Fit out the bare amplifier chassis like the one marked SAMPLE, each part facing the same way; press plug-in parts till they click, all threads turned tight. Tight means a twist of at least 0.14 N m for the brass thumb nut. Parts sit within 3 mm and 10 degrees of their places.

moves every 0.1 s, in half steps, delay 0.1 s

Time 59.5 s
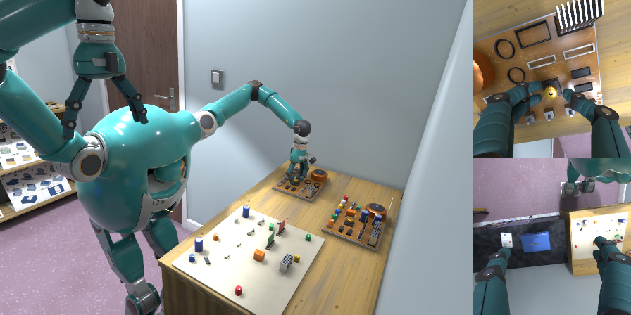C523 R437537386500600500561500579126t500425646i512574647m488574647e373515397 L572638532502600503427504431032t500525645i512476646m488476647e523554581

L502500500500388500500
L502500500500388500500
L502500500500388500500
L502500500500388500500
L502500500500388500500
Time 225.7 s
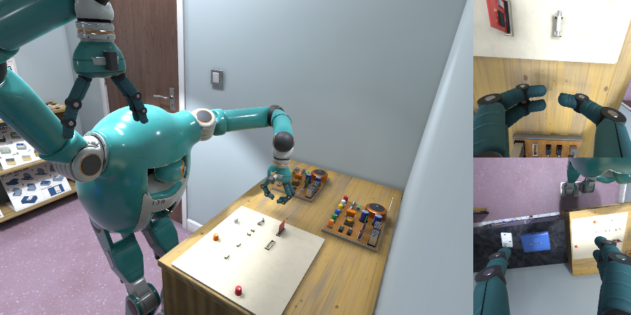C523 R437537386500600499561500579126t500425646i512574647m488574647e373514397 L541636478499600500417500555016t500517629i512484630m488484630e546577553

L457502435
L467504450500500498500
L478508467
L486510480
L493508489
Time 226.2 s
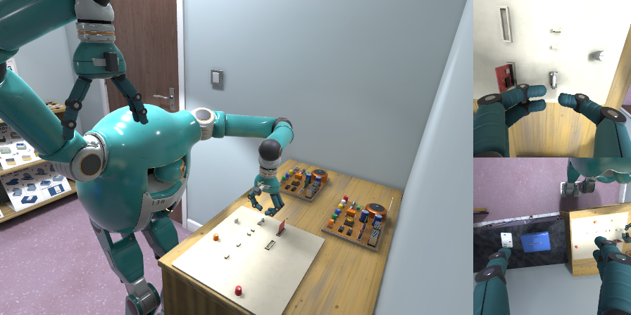C523 R437537386500600500561500579126t500425646i512574647m488574647e373514397 L530637462501600501417500556016t500517629i512484630m488484630e550583533

L496506496
hold
hold
hold
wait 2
L498510500500500502500
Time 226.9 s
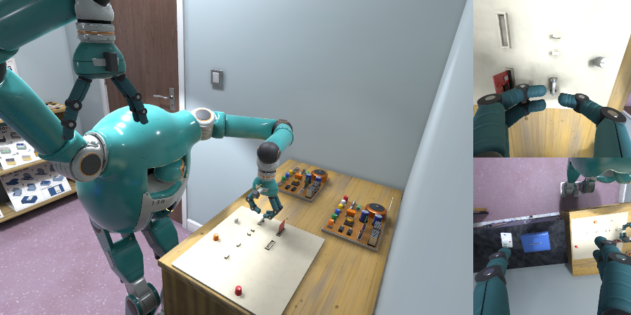C523 R437537386500600500561500579126t500425646i512574647m488574647e373514397 L529639461500600500417500556016t500517629i512484630m488484630e550584532

L498518500
L498524500500500502500
L498524500500500502500
L498520502500500502500
L500514502
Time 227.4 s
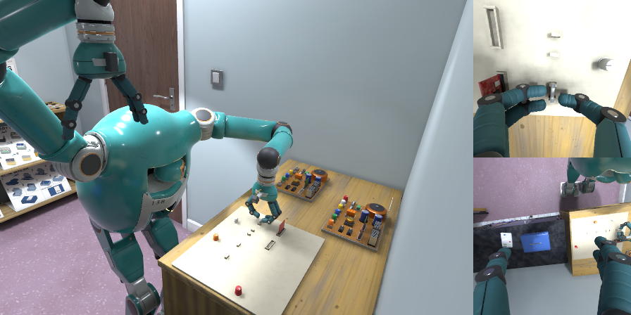C523 R437537386500600500561500579126t500425646i512574647m488574647e373514397 L528644461498600500417499556016t500517629i512484630m488484630e550587532

L500508500
L500504498t500495500i500504500m500504500
L500502500t500494500i500505500
Lm500504500
Lt500496500i500505500m500505500
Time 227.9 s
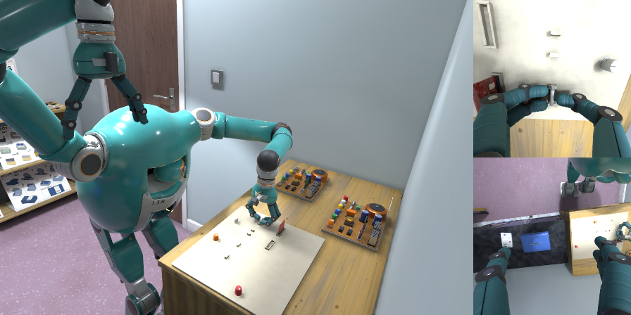C523 R437537386500600500561500579126t500425646i512574647m488574647e373514397 L528646461498600500417499556008t500513629i512487631m488487630e550588532

Lt500497500i500505500
Lt500497500i500505500m500504500
Lt500497500i500505500m500505500
Lt500501500i500501500
Lt500499499i500501499m500500499
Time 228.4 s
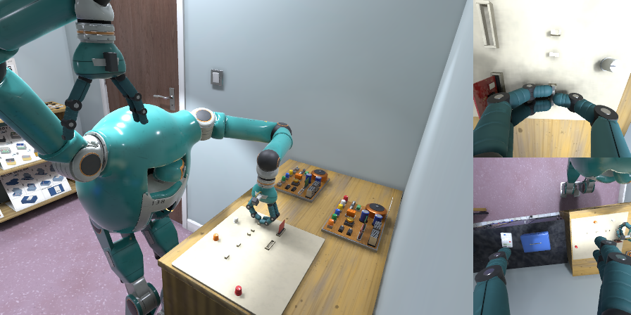C523 R437537386500600500561500579126t500425646i512574647m488574647e373514397 L528645461498600500417499556000t500510630i512492631m488492631e550588532

L500502500t500497497i500503497m500501498
Li500502498
Li500503498m500502499
hold
hold
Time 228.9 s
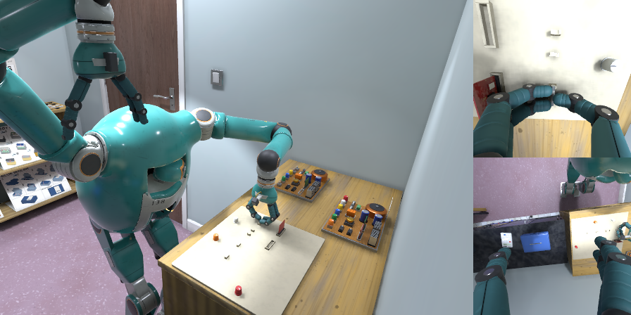C523 R437537386500600500561500579126t500425646i512574647m488574647e373514397 L528646461498600500417499556001t500510629i512492631m488492630e550588532

L502492502500498500500
L504482504500494500500
L510474517500486500500
L518472532500474500500
L529476550502458500500
L537482563502444502500e488464571
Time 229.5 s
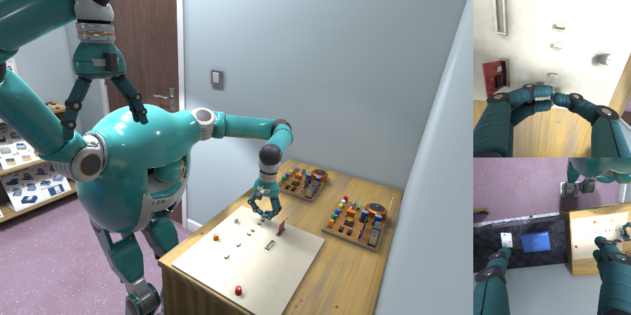C523 R437537386500600500561500579126t500425646i512574647m488574647e373514397 L531641465498600500411499546001t500510629i512492631m488492630e550585537

L547488580502430502500
L554492593504420502500
L557494599504414500500
L559496599504412500500
L557496599504412500500
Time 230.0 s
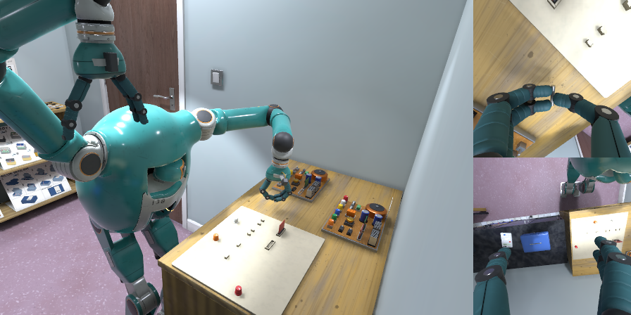C523 R437537386500600500561500579126t500425646i512574647m488574647e373514397 L544637487497600501402498480001t500510629i512492631m488492630e543574561

L557496601506412501500
L559494601506412501500
L559496601506412499500
L559496601506412499500
L559496601504412498500
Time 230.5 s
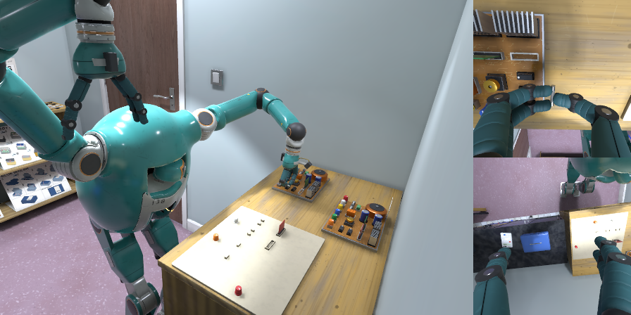C523 R437537386500600500561500579126t500425646i512574647m488574647e373514397 L559636514496600503450500414001t500510629i512492631m488492630e530561578

L559496599504412498500
L559496601506412499500
L559494601506412497500
L557496599506414497500
L550498588506422499500
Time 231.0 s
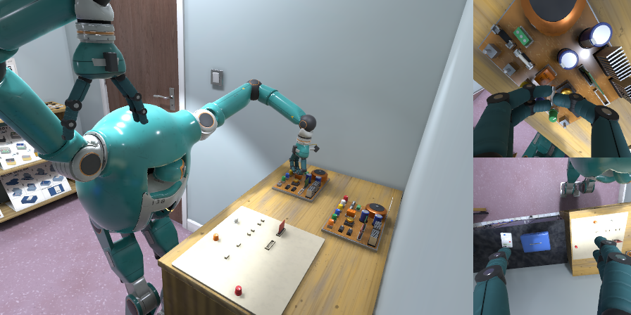C523 R437537386500600500561500579126t500425646i512574647m488574647e373514397 L575635542495600503531505405001t500510629i512492631m488492630e522553583

L544502577506432499500
L535508562504448498500
L527512547504460498500
L519514530504474498500
L510514517502484498500
